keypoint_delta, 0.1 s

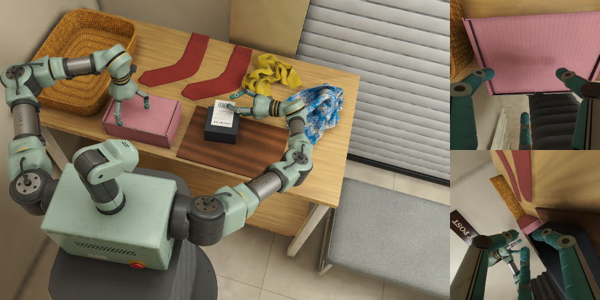R 72 1235 887, -92 26 29, -14 48 -86, 29, tips 0 -22 147, 19 12 146, -20 11 146. L -300 1186 821, -2 100 -7, 97 3 23, 113, tips 0 65 146, 56 -32 146, -55 -32 147. Base. Camera 2128, 3 87 49, 100 -4 0

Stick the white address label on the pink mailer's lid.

R500501500498502497500498504t500500500i500500500m500500500 L498499500505500501496500499t500501500i500500500m500500500 B500500500
